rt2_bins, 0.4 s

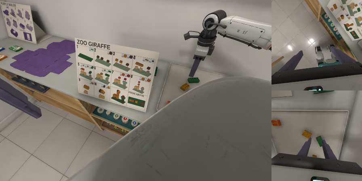R 295 -591 94, -9 -5 -100, 39 -92 1, 48. L 346 139 295, 0 0 -100, 0 -100 0, 128. Base. Head -37 52. Camera 130 -45 499, 49 -37 -78, -60 -80 0

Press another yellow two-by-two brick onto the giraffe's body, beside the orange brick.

0 63 98 119 133 119 108 165 128 128 128 128 128 128 0 128 128 128 128 128
